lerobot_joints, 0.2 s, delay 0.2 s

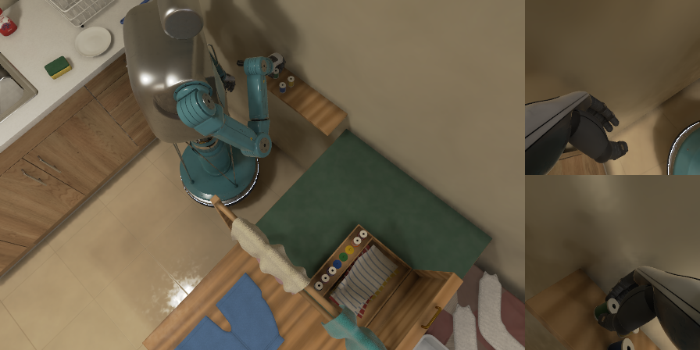R joints 35 14 -58 126 12 -89 33, 373 33 948, 9 7 -99, 80 59 11, 20, tips 16 29 124, 21 65 125, 4 63 126. L joints 2 34 -66 65 -11 -39 118, 163 293 513, -26 -21 -94, -72 -60 34, 30, tips 15 -24 124, 21 -69 125, 4 -69 125. Torso joints 346. Base. Camera 161 -876 2226, 4 35 -94, 97 -25 -6
{"right_j1.pos": 34.7, "right_j2.pos": 13.6, "right_j3.pos": -58.4, "right_j4.pos": 125.9, "right_j5.pos": 12.2, "right_j6.pos": -89.1, "right_j7.pos": 33.0, "right_grip.pos": 21, "right_thumb_x.pos": 15.5, "right_thumb_y.pos": 28.7, "right_thumb_z.pos": 124.4, "right_index_x.pos": 20.8, "right_index_y.pos": 64.6, "right_index_z.pos": 125.0, "right_middle_x.pos": 4.4, "right_middle_y.pos": 62.7, "right_middle_z.pos": 126.1, "left_j1.pos": 1.8, "left_j2.pos": 33.6, "left_j3.pos": -66.4, "left_j4.pos": 64.7, "left_j5.pos": -11.0, "left_j6.pos": -38.8, "left_j7.pos": 118.3, "left_grip.pos": 31, "left_thumb_x.pos": 15.1, "left_thumb_y.pos": -24.4, "left_thumb_z.pos": 124.1, "left_index_x.pos": 20.9, "left_index_y.pos": -69.3, "left_index_z.pos": 125.5, "left_middle_x.pos": 3.7, "left_middle_y.pos": -69.2, "left_middle_z.pos": 125.4, "t1.pos": 346.1, "forward.pos": 0.0, "left.pos": 0.0, "turn_left.pos": 0.0}

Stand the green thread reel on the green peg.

{"right_j1.pos": 37.0, "right_j2.pos": 13.3, "right_j3.pos": -54.8, "right_j4.pos": 130.0, "right_j5.pos": 14.8, "right_j6.pos": -95.7, "right_j7.pos": 33.7, "right_grip.pos": 5, "right_thumb_x.pos": 15.6, "right_thumb_y.pos": 36.9, "right_thumb_z.pos": 122.5, "right_index_x.pos": 20.5, "right_index_y.pos": 60.9, "right_index_z.pos": 124.1, "right_middle_x.pos": 4.6, "right_middle_y.pos": 58.7, "right_middle_z.pos": 123.8, "left_j1.pos": 1.8, "left_j2.pos": 33.6, "left_j3.pos": -66.4, "left_j4.pos": 64.7, "left_j5.pos": -11.0, "left_j6.pos": -38.8, "left_j7.pos": 118.3, "left_grip.pos": 31, "left_thumb_x.pos": 15.2, "left_thumb_y.pos": -24.2, "left_thumb_z.pos": 124.1, "left_index_x.pos": 20.9, "left_index_y.pos": -69.4, "left_index_z.pos": 125.5, "left_middle_x.pos": 3.7, "left_middle_y.pos": -69.2, "left_middle_z.pos": 125.4, "t1.pos": 346.0, "forward.pos": -0.1, "left.pos": -0.1, "turn_left.pos": 0.0}
